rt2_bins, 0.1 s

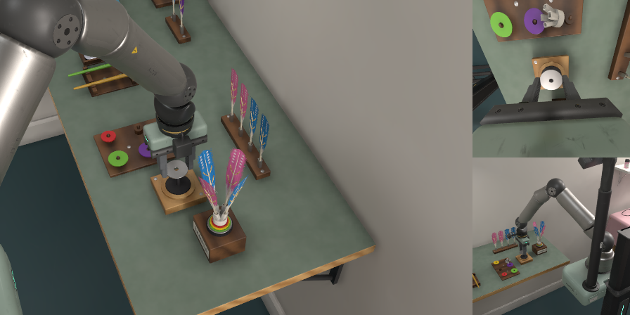R 481 276 897, 0 1 -100, 100 2 0, 44. Camera 222 -488 1873, 30 58 -76, 92 -40 5

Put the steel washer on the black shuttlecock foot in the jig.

0 129 127 126 128 128 128 177
